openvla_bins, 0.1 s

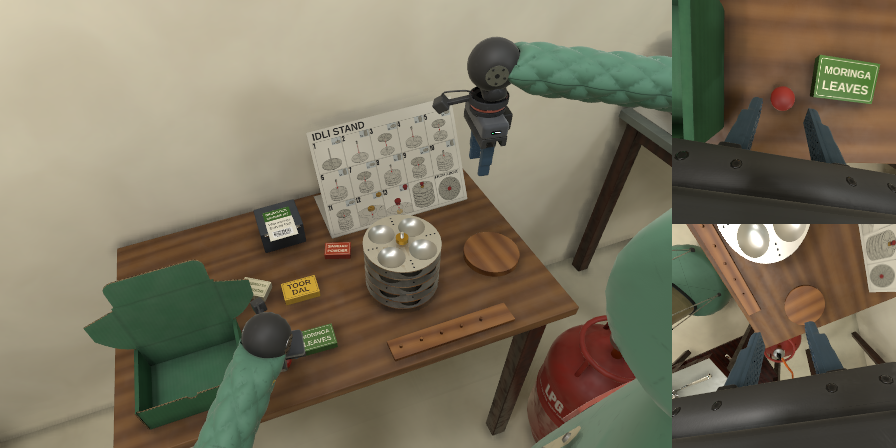R 288 -127 971, 9 70 71, -10 -70 71, 46. L -117 285 1043, 2 41 91, 98 -18 5, 48. Base. Camera 991, -9 -70 -71

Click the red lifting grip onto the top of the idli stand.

128 128 128 128 128 128 107 128 130 134 128 128 128 111 128 128 128
